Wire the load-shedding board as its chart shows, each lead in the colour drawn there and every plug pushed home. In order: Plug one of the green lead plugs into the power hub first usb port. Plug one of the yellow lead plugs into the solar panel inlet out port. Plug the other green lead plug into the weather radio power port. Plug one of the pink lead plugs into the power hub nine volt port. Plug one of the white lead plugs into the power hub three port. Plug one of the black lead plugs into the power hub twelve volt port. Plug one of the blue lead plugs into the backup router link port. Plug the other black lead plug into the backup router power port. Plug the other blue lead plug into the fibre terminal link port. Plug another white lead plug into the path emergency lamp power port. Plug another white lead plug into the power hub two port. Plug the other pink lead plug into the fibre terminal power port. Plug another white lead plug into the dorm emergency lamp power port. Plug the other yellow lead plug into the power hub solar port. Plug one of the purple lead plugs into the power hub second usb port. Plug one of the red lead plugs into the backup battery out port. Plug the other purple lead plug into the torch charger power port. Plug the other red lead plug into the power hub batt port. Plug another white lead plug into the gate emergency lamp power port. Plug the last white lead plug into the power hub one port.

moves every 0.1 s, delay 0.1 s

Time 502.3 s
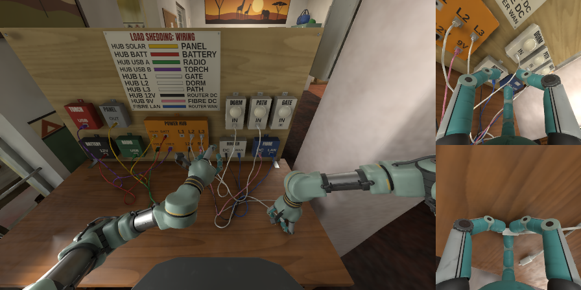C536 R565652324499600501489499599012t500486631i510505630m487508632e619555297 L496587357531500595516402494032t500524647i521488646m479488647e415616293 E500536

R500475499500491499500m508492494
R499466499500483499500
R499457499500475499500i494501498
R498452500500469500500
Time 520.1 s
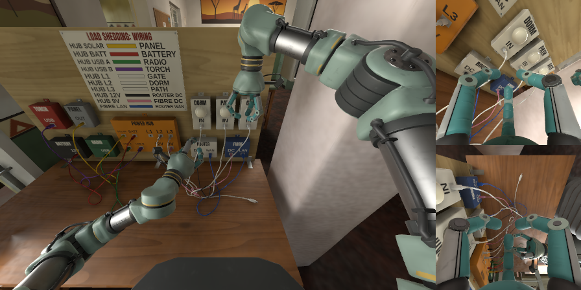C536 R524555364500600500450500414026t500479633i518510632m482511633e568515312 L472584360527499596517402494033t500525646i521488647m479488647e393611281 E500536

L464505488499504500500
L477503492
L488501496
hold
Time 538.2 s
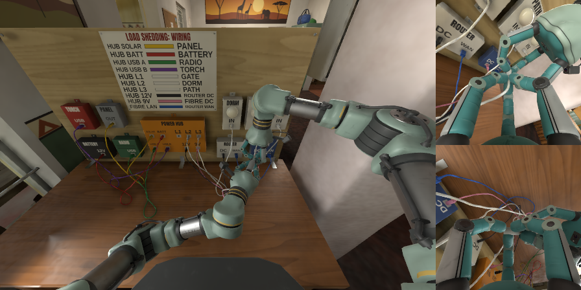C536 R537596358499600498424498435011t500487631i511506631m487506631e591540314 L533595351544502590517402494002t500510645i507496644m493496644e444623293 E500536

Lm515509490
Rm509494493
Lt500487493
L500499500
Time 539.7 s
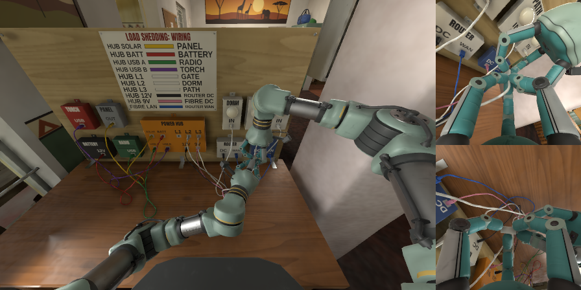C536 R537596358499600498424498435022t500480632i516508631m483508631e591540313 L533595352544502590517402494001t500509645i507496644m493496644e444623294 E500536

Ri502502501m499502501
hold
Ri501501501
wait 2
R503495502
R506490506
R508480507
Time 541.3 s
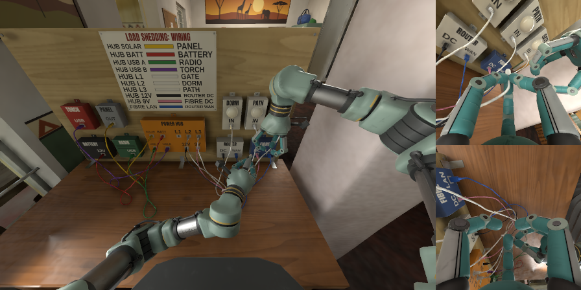C536 R550584356499600500445499416025t500480632i518510632m482510632e601536307 L526592351539502592517402495001t500509645i507496644m493496644e440624292 E500536

L440483498502489499500
L437487502502490499500
R499499499500500500500 L436492506502491499500
L436496508501492500500
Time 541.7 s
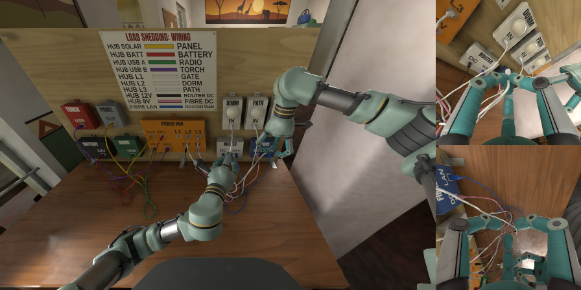C536 R551585355500600500450500413025t500480632i518510632m482510632e602536307 L506587351528500596517402495001t500509645i507496644m493496644e429625289 E500536

L436497509501493500500
L436498510501493500500
L436500512502493500500
L438504517502492500500
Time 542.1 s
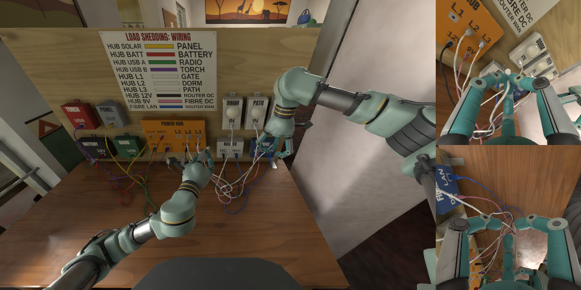C536 R551585355500600500450500413025t500480632i518510632m482510632e602536307 L484586355519499598518402495001t500509645i507496644m493496644e411622284 E500536

L441507522502491499500
L445511527502490499500
L449513532502490500500
L456515536502490500500
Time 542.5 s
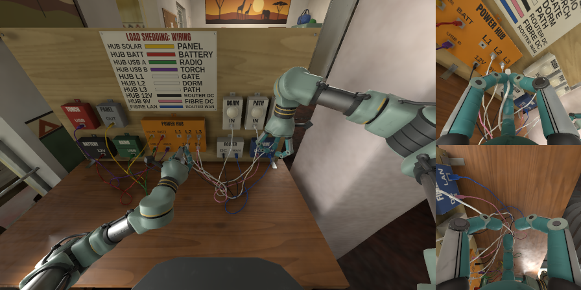C536 R551585355500600500450500413025t500480632i518510632m482510632e603536307 L463589363509496600517402495001t500509645i507496644m493496644e397617279 E500536

L465515538501492500500
L477515539501494500500
L488513538
L497511533
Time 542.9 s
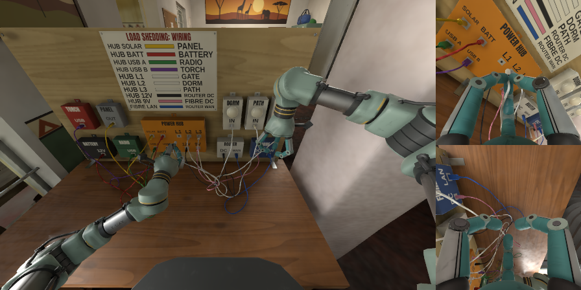C536 R551585355500600500450500413025t500480632i518510632m482510632e603536307 L452595377500495600518402495001t500509645i507496644m493496644e396615280 E500536

L501507526
L502504516
hold
L500499501
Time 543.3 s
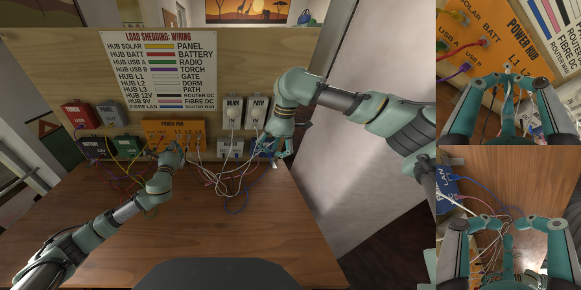C536 R551585354500600500450500413025t500480632i518510632m482510632e603536307 L452598385499494600518402495001t500509645i507496644m493496644e399615283 E500536

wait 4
R501499499 L501498499
hold
hold
L501499505
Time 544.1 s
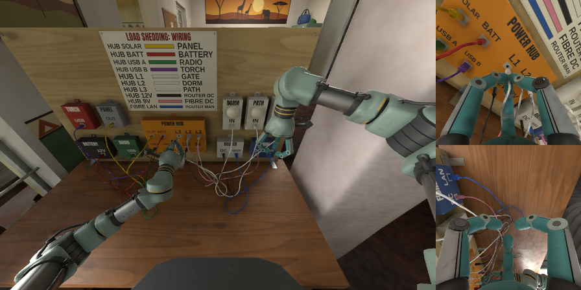C536 R552585355500600500450500413025t500480632i518510632m482510632e603536307 L452598386500494600518402495001t500509645i507496644m493496644e399615283 E500536

L501499510501501500500
L501499513
L500499511
L500499509
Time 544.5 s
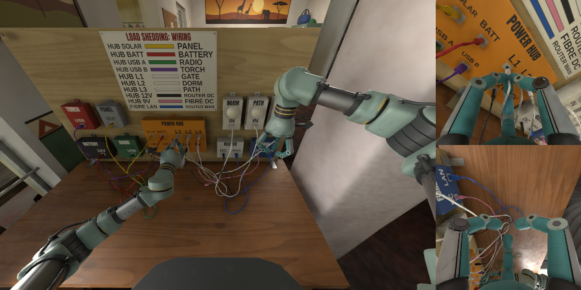C536 R552585355500600500450500413025t500480632i518510632m482510632e603536307 L452598389500494600518402494001t500509645i507496644m493496644e400614285 E500536

L500499507
hold
hold
R500499499
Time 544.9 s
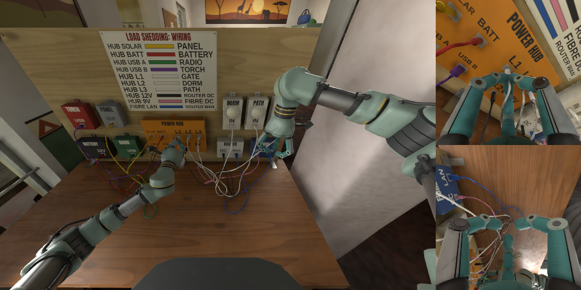C536 R552585355500600500450500413025t500480632i518510632m482510632e603536307 L452598391500494600518402494001t500509645i507496644m493496644e400613286 E500536

hold
hold
L499498503
L499498506
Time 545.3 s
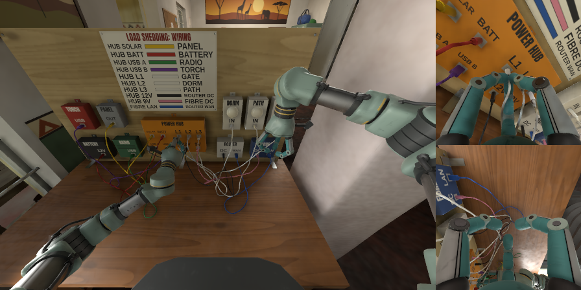C536 R552585355500600500450500413025t500480632i518510632m482510632e603537307 L452598392500494600518402494001t500509645i507496644m493496644e401613286 E500536

L498498508
L498499510
L498499511
L499499512
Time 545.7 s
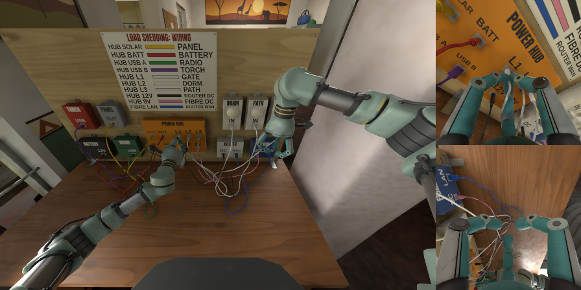C536 R552585355500600500450500413025t500480632i518510632m482510632e603537308 L452598394501494600518402494001t500510645i507497644m493497644e401613288 E500536

L499499510
hold
L499498504
L499498500
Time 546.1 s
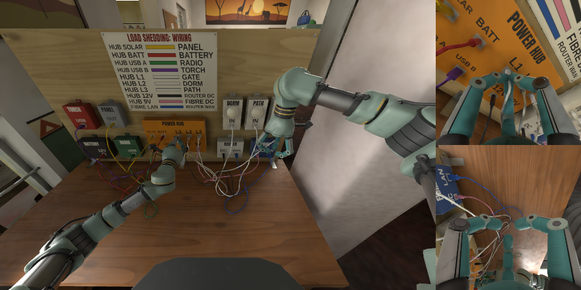C536 R552585355500600500450500413025t500480632i518510632m482510632e603537308 L452598395501494600518402494001t500510645i507497644m493497643e402613289 E500536

L499498497
L500498495
L500498496
hold
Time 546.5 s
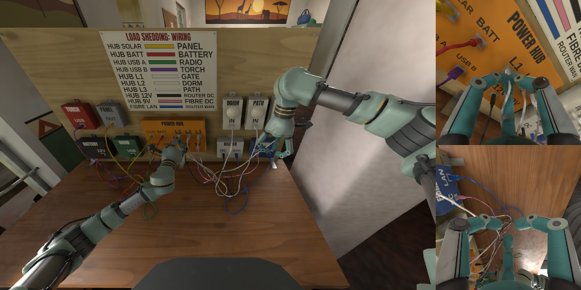C536 R552585355500600500450500413025t500480632i518510632m482510632e603537307 L452598393500494600518402494001t500510645i507497644m493497644e401613287 E500536

L500498497
hold
hold
R507500495 L500498499m515508490
R514500490 L500498500t500493495i491504494m509504494
